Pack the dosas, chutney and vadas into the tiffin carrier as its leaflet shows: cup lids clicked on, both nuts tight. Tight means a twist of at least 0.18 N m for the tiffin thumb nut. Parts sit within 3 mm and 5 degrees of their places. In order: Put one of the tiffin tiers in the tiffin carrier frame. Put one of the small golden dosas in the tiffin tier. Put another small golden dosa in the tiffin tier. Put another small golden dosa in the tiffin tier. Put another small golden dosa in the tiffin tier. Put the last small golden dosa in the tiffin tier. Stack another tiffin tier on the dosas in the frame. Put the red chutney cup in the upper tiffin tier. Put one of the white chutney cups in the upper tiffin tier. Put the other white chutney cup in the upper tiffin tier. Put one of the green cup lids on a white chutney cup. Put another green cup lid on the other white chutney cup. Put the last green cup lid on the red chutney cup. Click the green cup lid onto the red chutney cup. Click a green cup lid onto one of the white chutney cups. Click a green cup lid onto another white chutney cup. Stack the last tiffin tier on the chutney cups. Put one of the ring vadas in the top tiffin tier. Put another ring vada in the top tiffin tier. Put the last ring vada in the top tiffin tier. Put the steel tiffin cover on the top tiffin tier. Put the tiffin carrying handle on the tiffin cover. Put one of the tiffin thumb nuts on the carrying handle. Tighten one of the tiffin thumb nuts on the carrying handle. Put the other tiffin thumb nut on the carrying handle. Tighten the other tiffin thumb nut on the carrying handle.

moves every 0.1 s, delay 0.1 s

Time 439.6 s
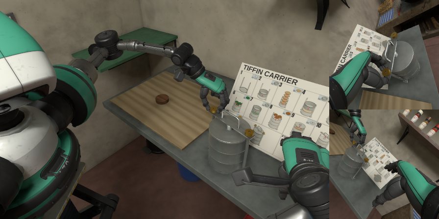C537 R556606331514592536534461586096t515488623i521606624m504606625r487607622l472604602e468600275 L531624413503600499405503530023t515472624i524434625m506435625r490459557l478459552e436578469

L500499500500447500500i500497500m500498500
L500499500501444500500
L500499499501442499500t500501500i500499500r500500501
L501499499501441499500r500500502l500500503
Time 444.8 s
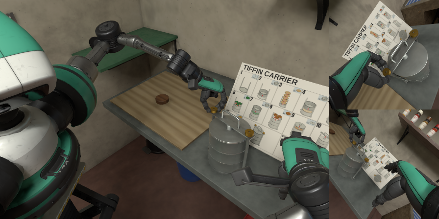C537 R556606331514592536534461586096t515488623i521606624m504606625r487607622l472604602e468600275 L531624413504600501400504493019t516470624i524435625m506438625r490459557l478459551e439571467

L500500500500531500500t500494498i500503499m500503499
L499500499500511500500t500501500i501500500m501500500r500500501l500500501
L498501499500486500500t500501500i500499500m501498500
L498501499500465500500t500501500i500498500m500498500
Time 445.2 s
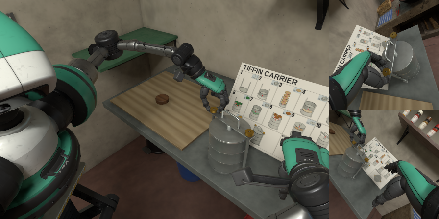C537 R556605331514592536534461586096t515488623i521606624m504606625r487607622l472604602e468600275 L531624413503600499407504536021t517471624i524435625m506438625r490458556l478458551e436578469

L499500499500452500500t500502500i500498500m500498500
L499500499501448500500t500502500i500498500m500499500e525457479
L500499499501447500500t500502500
L500500499501447499500
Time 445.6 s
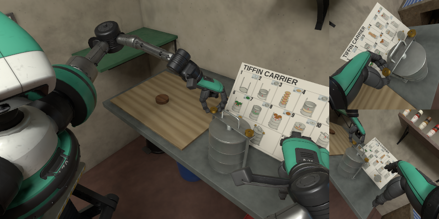C537 R556605331514592536534461586096t515488623i521606624m504606625r487607622l472604602e468600275 L531624413503600500402503480026t516473624i524432625m506434625r490458557l478458552e441567465

L501499500501447499500i500501500
L500499499501447499500t499499500m500502500r500502509l501503508
L501498499501448500500t499496500i500504500m500505500
L501499499501449500500i500504500
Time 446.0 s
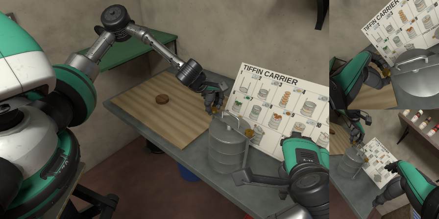C537 R556605331514592536534461586096t515488623i521606624m504606625r487607622l472604602e468600275 L531624413503600502441503419026t516474624i524432625m507434625r490459559l478459554e456553449

L501499499501464500500t499501500i500504500
L500499499501483500500i500504500m500500499
Lt501489497i499504499m499507497r500499499l500499499
Lt503473491i498511496m499514494r500500497l500500498
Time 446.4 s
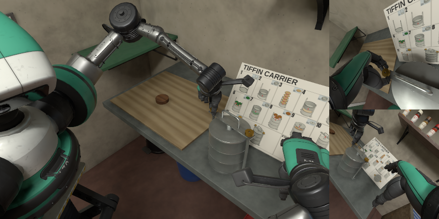C537 R556606331514592536534461586096t515488623i521606624m504606625r487607622l472604602e468600275 L531624412501600503488503401023t515474624i524436625m507437626r490460566l479461560e465550438

L499500500501501500500t504469488i497514495m499516493l501500497
L499499500501511500500t503474490i498512495m499513494r500500497l501500497
L499499500500524500500t503473490i498513495m499514494r500500497
L499499501500532500500t502476492i498512496m500513495r500500497l500500498
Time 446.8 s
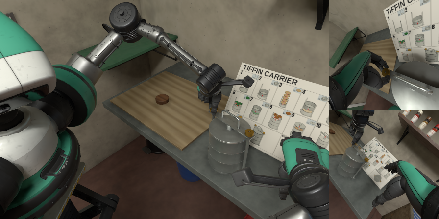C537 R556606331514592536534461586096t515488623i521606624m504606625r487607622l472604602e468600275 L531624412501600504483504402018t515470623i524437625m506439625r490460563l479461557e464550438

L499499501500535500500t500478492m501512495r500500497l500500498
L500500501500535500500t498479493i498511497m501510496r500500497l500499498
L500500500500534500500t497477492i498512496m500511495l500499498
L500499500500523500500t496480494i499511497m500509496r500499498l500499498
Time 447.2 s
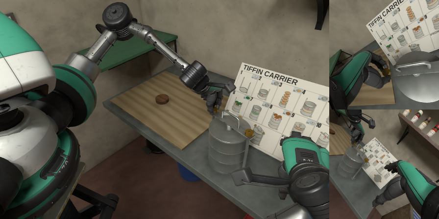C537 R556605331514592536533461586096t515488623i521606624m504606625r487607622l472604602e468600275 L531624413502600503440504420018t518470624i524436625m506440625r491460559l479461554e456552449

L500500500500510500500t496478492i499512496m500510495l500499498
Lt496476491m500511495
Li498512496r499499499l500499499
L500500499500501500500t495477492
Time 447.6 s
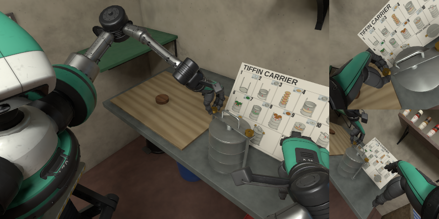C537 R556605331514592536534461586096t515488623i521606624m504606625r487607622l472604602e468600275 L531624413503600503425504434018t518470624i524437625m506440625r491459557l479459552e452555454

L500500500500513500500
L500500500500527500500t494478492i498511496m500510495r500499499
L499500500500525500500
hold
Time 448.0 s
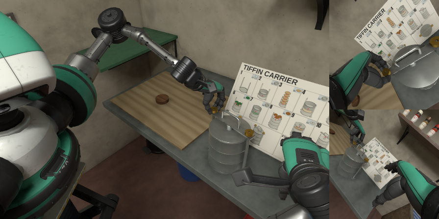C537 R556606331514592536534461586096t515488623i521606624m504606625r487607622l472604602e468600275 L531624413503600503415504448018t518470624i524436625m506440625r490458557l478458551e448558458

L500500499500503500500
Lt493476491i498513496r500499500
Lm499511495
L500500500499510500500
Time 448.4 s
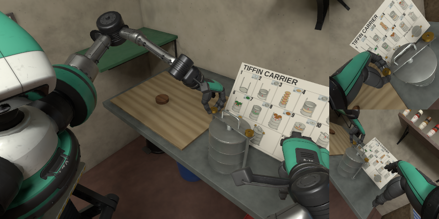C537 R556605331514592536534461586096t515488623i521606624m504606625r487607622l472604602e468600275 L531624413503600502410504457018t518470624i524436625m506440625r490458556l478458551e446560460

L500500500499521500500t493476491
L500499500500520499500t492476491
hold
hold
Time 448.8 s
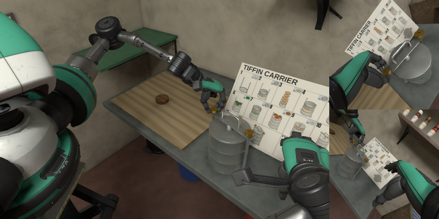C537 R556605331514592536534461586096t515488623i521606624m504606625r487607622l472604602e468600275 L531624414504600501403504475016t512469623i524435625m505441624r490457556l478458551e442566464

Lt504480493i498516495m500509496
Lt508488497i498513496m500506498
L499499498t503495499i499505499m500502499
Lt499500500i500499500m500499500
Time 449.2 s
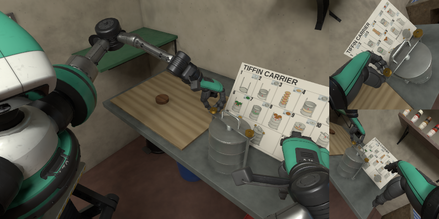C537 R556605331514592536534461586096t515488623i521606624m504606625r487607622l472604602e468600275 L531624414504600501403505478008t505464622i524438625m506445623r490457556l478458551e441567465

Lt500500499i500498500m500498500
Lt500501500i500498500m500498500
Lt501502500i500498500m500497500
Lt501504500i500496500m500494500
Lt506509502i500495500m500489501r500502504l501502503
Lt509509502i499497500m501488501r500501503l501502506
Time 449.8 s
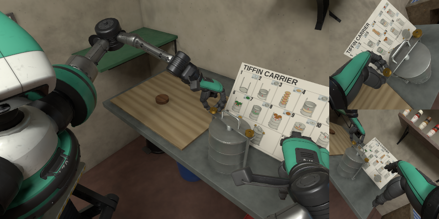C537 R556605331514592536534461586096t515488623i521606624m504606625r487607622l472604602e468600275 L531624413504600501403505478016t504467622i524434625m505440624r490457556l478458551e441567465

Lt508506502m501493501r500502507
Lt505502501m501498501l500500502
Lm500501501r500501505l500500502
Lr500500502
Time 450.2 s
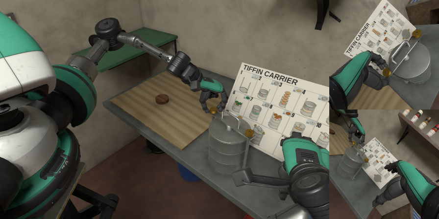C537 R556605331514592536534461586096t515488623i521606624m504606625r487607622l472604602e468600275 L531624413504600501403504478031t513476624i523430625m506429625r490460563l479460557e441566465

Lt501500500r500500502l500500502
Ll500500502
Li500501500m500501500
L499500499500495500500t501497500m500502499e504498497
L499500498500488500500t501500500m500502500e509490492
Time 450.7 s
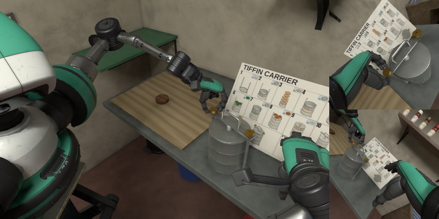C537 R556605331514592536534461586096t515488623i521606624m504606625r487607622l472604602e468600275 L531624413504600501403504478030t515476624i523431625m506431626r490460566l478461559e441566465

L499500497500477500500t500496500i500504500m500505500
L500499498500468500500
L500499499500474500500i500505500m500505500
Lt500501500i500502500m500504500
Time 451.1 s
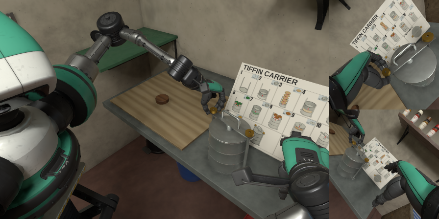C537 R556605331514592536534461586096t515488623i521606624m504606625r487607622l472604602e468600275 L531624412504600502413504450024t515473624i523434625m506435625r490460566l479461560e447559459

Lt502488497i499506498m500506497r500500499l500500499
Lt503473490i498512496m499512494r500500497l500500497
Lt504466486i498515494m499514492l501500497
Lt504466485i498516494m499514493r500500497
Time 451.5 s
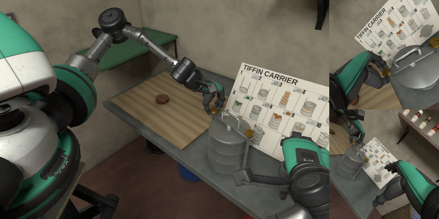C537 R556606331514592536534461586096t515488623i521606624m504606625r487607622l472604602e468600275 L531624412503600502419504442019t515471624i523436625m506439625r490460565l478461558e450557456

L500499500t505464483i498518493m500516492r500500497l501499498
L500499501500510500500t505465484i497517494m500515493l501500498
L500499501500523500500t504467485i497516494r500500497l500500498
L500499500500522500500t503469487i497515495m500513494r500500497l500500498
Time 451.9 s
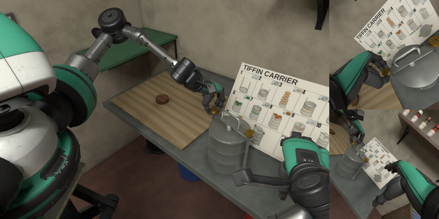C537 R556605331514592536534461586096t515488623i521606624m504606625r487607622l472604602e468600275 L531624412503600502416504446017t516469623i524437625m506439624r490460561l479460555e449558457

Lt500471488m500511495l500500498
Lt498473489i498515495m500510496r500499498l500499498
Lt497474490i498515495m500509496l500499498
L500499499500501500500t496475490i499514495r499499498
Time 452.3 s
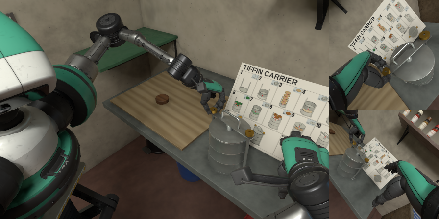C537 R556605331514592536534461586096t515488623i521606624m504606625r487607622l472604602e468600275 L530624413504600502407504462017t519470624i523435625m505440624r491460558l479460553e445562461

L500499500500508500500t496476491i499513495m500508496r499499499l500499499
L500499499500515500500t495476491
L500499499500514500500r500498499
Lt494474490i498514496m501509496
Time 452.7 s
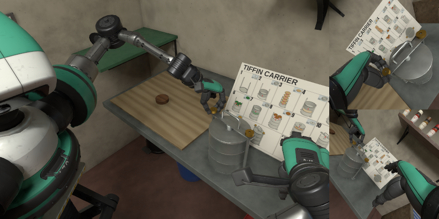C537 R556605331514592536534461586096t515488623i521606624m504606625r487607622l472604602e468600275 L531624413504600502404504472017t519470624i524435625m505440624r490459557l478458551e443565463

Lt495472488i498516494m501510495
Lt495472488
Lt501478491i498515495m500508496
L500499498499497500500t501491498i499506499m500503499
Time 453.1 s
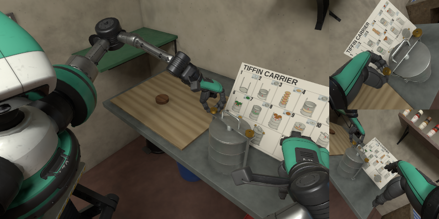C537 R556605331514592536534461586096t515488623i521606624m504606625r487607622l472604602e468600275 L531624413504600502403504477015t513468623i524435625m506441624r490457556l478458551e442566464

L500499499499492500500t501501500i500499500m500499500
L500500499500493500500t501501500i500499500m500499500
L499499499t501502500i500498500m500498500
L499493499500499500500t501502500i499498500m500498500
